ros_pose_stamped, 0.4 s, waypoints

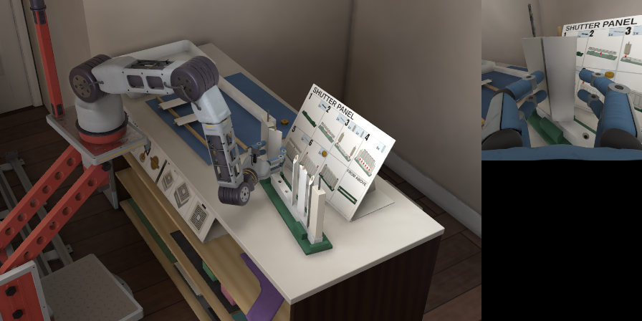R 627 -425 143, 93 36 1, 36 -93 -1, 54, tips 18 -35 147, 18 35 147, -18 35 147, -18 -34 147. Base. Camera -586 -1760 1404, 51 63 -58, 78 -63 0
pose: {position: {x: 0.6272, y: -0.4251, z: 0.1428}, orientation: {x: -0.693, y: -0.127, z: -0.697, w: 0.133}}
gripper: {position: 0.0538}
thumb: {thumb_x: 0.0182, thumb_y: -0.0349, thumb_z: 0.1466}
index: {index_x: 0.0184, index_y: 0.0349, index_z: 0.1467}
middle: {middle_x: -0.0184, middle_y: 0.0347, middle_z: 0.1465}
ring: {ring_x: -0.0184, ring_y: -0.0343, ring_z: 0.1470}
base: {forward: 0.0000, left: 0.0000, turn_left: 0.000}

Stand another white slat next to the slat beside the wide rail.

pose: {position: {x: 0.5769, y: -0.4176, z: 0.1495}, orientation: {x: -0.716, y: -0.118, z: -0.676, w: 0.128}}
gripper: {position: 0.0541}
thumb: {thumb_x: 0.0181, thumb_y: -0.0349, thumb_z: 0.1466}
index: {index_x: 0.0184, index_y: 0.0345, index_z: 0.1468}
middle: {middle_x: -0.0184, middle_y: 0.0346, middle_z: 0.1466}
ring: {ring_x: -0.0184, ring_y: -0.0355, ring_z: 0.1469}
base: {forward: 0.0000, left: -0.0001, turn_left: 0.000}
